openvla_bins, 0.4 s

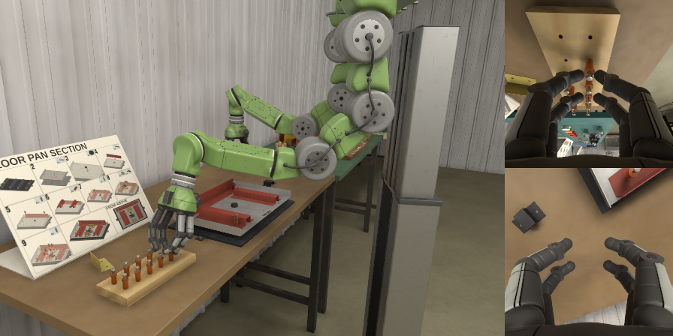R -66 -35 1553, -2 96 27, -86 12 -50, 42, tips 19 -29 147, 18 29 146, -18 29 147, -18 -29 147. L -209 193 926, -23 97 -11, 86 15 -49, 13, tips 19 14 147, 18 -15 147, -18 -15 147, -18 15 146. Base. Camera 1352, 2 -96 -27

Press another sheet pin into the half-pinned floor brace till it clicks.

128 128 128 128 128 128 84 128 128 128 128 128 128 128 128 128 128 128 128 128 128 128 128 128 128 3 128 124 128 128 133 128 128 133 128 128 124 127 128 128 128
